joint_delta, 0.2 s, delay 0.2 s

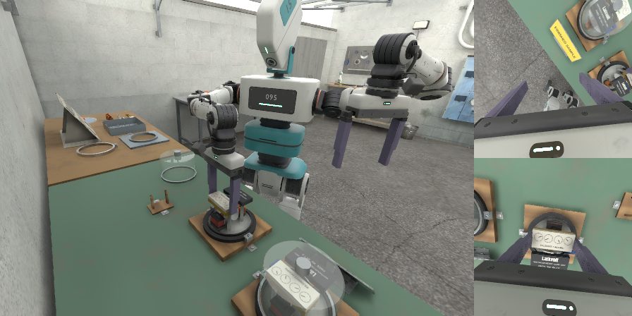R joints 88 -2 -81 48 82 -95 -105, 566 6 970, 0 -1 -100, -43 -90 0, 95. L joints 130 58 -110 93 111 -103 71, 445 347 1134, 0 0 -100, 60 -80 0, 128. Torso joints 386. Base. Camera 1051 275 1363, -83 -39 -41, -44 90 3

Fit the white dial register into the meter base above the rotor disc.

R499499499499499501500515 B500500500
